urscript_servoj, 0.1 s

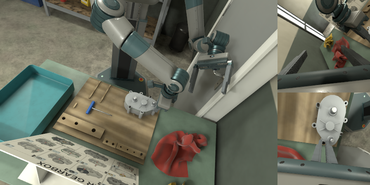R joints 79 -10 -106 50 -83 77 168, 629 125 79, -13 -2 -99, -94 31 12, 13. L joints 8 27 4 128 38 -64 132, 643 289 268, 88 -32 -36, -48 -55 -68, 128. Torso joints 814. Base. Camera 1041 -102 757, -58 17 -79, 4 98 18
servoj([1.3797, -0.1676, -1.8528, 0.8804, -1.4512, 1.3416, 2.9298]) # right
rq_move(229) # right
servoj([0.1359, 0.4672, 0.0645, 2.2377, 0.6586, -1.1086, 2.2992]) # left
rq_move(0) # left
set_torso([0.814])
set_base([0.000, 0.000, 0.0000])

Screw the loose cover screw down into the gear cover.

servoj([1.3737, -0.1654, -1.8403, 0.8786, -1.4618, 1.3506, 2.4695]) # right
rq_move(210) # right
set_base([0.000, 0.000, 0.0001])
